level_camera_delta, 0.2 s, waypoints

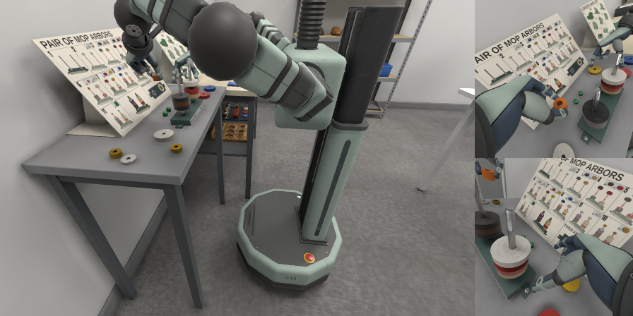R -208 236 880, 10 87 -49, -98 -1 -22, 55, tips 12 -6 104, 13 84 105, 6 37 59, -8 34 53. L -240 161 651, 26 87 42, 86 0 -52, 11, tips 13 -21 105, 13 -51 106, 6 -38 52, -8 -36 47. Base. Camera 1150, 0 57 82, 100 0 0

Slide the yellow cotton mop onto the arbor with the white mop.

R479516528500493501502t500498499i501502499m500499503r500500502 L529473530500500500489t501489498i502510497m500500501r500500500 B500500500
